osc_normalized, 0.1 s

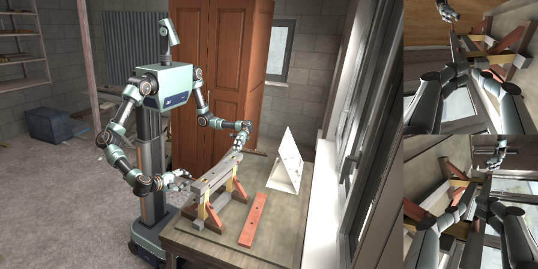R 453 -337 233, 26 93 -25, -1 26 96, 14, tips 0 -16 146, 12 15 147, -12 14 147. L 507 67 239, 16 -95 -26, -1 26 -97, 3, tips 0 10 146, 12 -10 147, -12 -10 146. Base. Camera 1072 -1170 915, -50 77 -40, 83 56 3

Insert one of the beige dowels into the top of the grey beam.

[0.008, -0.001, 0.000, 0.000, 0.000, 0.000, 0.93, 0.000, 0.008, -0.003, 0.000, 0.000, 0.000, 0.000, 0.000, 0.000, 0.000, 0.000, 0.000, 0.000, 0.000, 0.000, 0.95, 0.000, 0.000, 0.000, 0.000, 0.000, 0.000, 0.000, 0.000, 0.000, 0.000, 0.000, 0.000]
